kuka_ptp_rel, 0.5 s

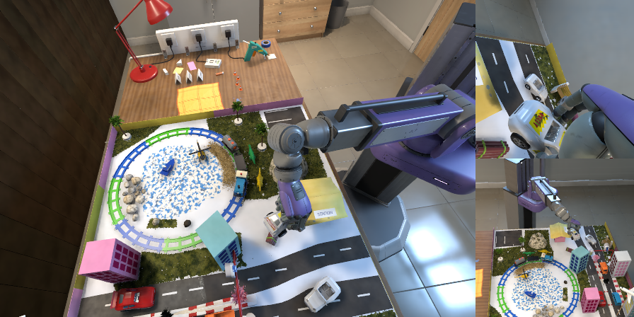R joints 33 103 89 37 -93 -104, 596 -230 189, 28 -16 -94, 35 93 -6, 42, tips 15 16 122, 23 74 123, 6 72 123, -8 28 64, -17 31 57. Torso joints 537. Camera 838 -166 804, -43 -39 -82, -60 80 -6

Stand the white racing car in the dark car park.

PTP_REL {A1 10.65, A2 3.29, A3 36.8, A4 1.60, A5 -7.86, A6 -4.70}
GRIP(27.2)
